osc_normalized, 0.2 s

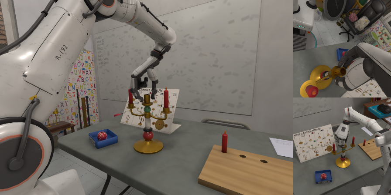R 543 279 264, 14 -4 -99, -82 56 -14, 36, tips 22 38 177, 33 95 178, 9 95 178, -14 57 94, -31 55 84. Base. Camera 127 -311 378, 57 81 -16, 82 -58 -3

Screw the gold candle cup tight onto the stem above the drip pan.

[0.002, 0.002, 0.002, 0.000, -0.001, -0.039, 0.58, 0.000, 0.033, 0.000, 0.000, -0.030, 0.000, 0.000, -0.025, 0.000, 0.000, 0.000, 0.000, 0.000, 0.000, 0.000, 0.000, 0.000, 0.000]
